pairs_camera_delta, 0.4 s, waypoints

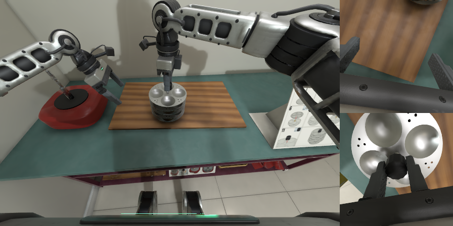R -7 -111 446, 0 64 76, 19 -75 63, 31. L -213 -88 477, 41 53 74, 18 75 -63, 110. Base. Head 0 50. Camera 453, 0 -64 -77

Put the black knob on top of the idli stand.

R: position x=-3 y=-1 z=+0 rotation rx=+0.2 ry=-0.1 rz=+0.1 grip=-31 | L: position x=+0 y=+0 z=+0 rotation rx=+0.0 ry=-0.1 rz=-0.1 | base forward=+0 left=+0 turn_left=+0.0
